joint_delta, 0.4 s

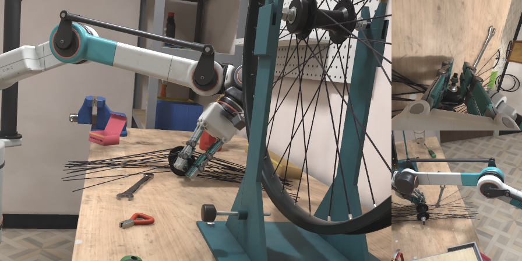R joints -17 67 98 -26 114 -122, 791 131 43, -28 -50 -82, -65 -53 55, 23. Torso joints 18. Camera 1302 -673 275, -52 84 -15, 84 54 10

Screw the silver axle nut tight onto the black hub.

R524332607594312546500
